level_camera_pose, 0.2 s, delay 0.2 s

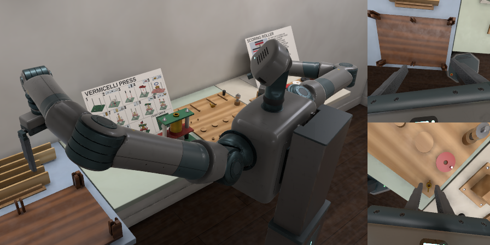R 431 1029 1660, 0 100 0, 36 0 93, 36. L -381 738 906, 0 100 0, 64 0 77, 128. Base. Camera 1080, 1 56 83, 100 -3 0
R608757665500600500536500593036 L405685476500600500564500577128 B500500500

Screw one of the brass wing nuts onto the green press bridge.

R608763665500600500535500594036 L405685477
